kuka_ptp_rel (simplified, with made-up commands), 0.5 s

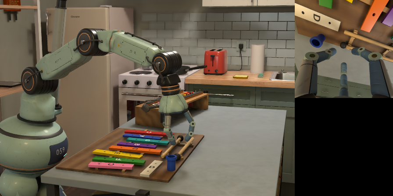R joints 22 49 48 7 67 -102, 641 -241 88, 14 0 -99, 19 98 3, 46, tips 0 -31 147, 27 16 146, -27 15 146. Torso joints 265. Base. Camera 999 -1572 483, -32 93 -19, 95 33 -1

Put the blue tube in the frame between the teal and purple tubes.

PTP_REL {A1 -0.03, A2 -0.11, A3 0.18, A4 -0.03, A5 -0.09, A6 0.03}
GRIP(45.9)
SET_base({forward 0.1, left -61.5, turn_left 0.10})
